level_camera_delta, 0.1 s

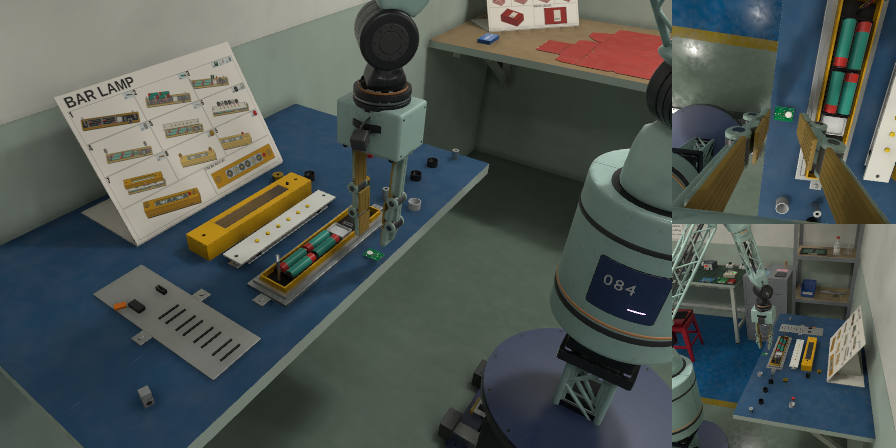R 71 557 783, 0 100 0, -80 0 60, 42. Base. Camera 1408, 0 58 82, 100 0 0

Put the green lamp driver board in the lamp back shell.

R500504500500500500500 B500500500
